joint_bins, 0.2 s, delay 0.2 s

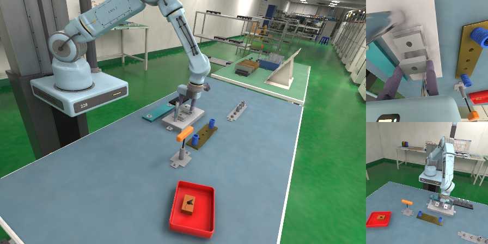R joints -33 49 -9 96 -4 44 100, 543 242 72, -2 -5 -100, 100 0 -2, 50. Torso joints 575. Base. Camera 901 -495 486, -40 76 -52, 84 53 13

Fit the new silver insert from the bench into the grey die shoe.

128 129 128 127 128 128 128 141 128 128 128 128
